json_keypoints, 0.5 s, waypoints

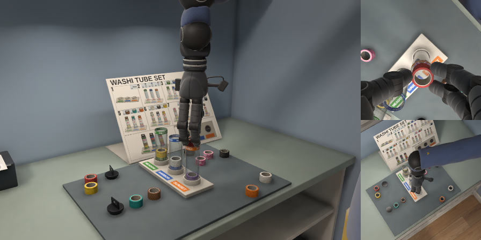R 752 -95 158, 0 0 -100, -73 68 0, 24, tips 0 -24 176, 15 23 178, -15 23 178. Base. Camera 80 304 442, 84 -45 -29, -47 -88 1
{"arm": {"points": [752.0, -95.1, 278.1, 768.1, -109.8, 158.1, 736.0, -79.8, 158.1], "thumb": [0.0, -23.6, 176.0], "index": [15.2, 22.7, 177.7], "middle": [-15.2, 22.8, 177.7]}, "base": [0.0, 0.0, 0.000]}

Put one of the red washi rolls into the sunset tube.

{"arm": {"points": [751.3, -96.0, 275.3, 762.2, -105.8, 155.3, 741.0, -85.4, 155.3], "thumb": [0.0, -22.6, 176.0], "index": [15.2, 21.7, 177.7], "middle": [-15.2, 21.8, 177.7]}, "base": [-0.2, 0.7, 0.001]}
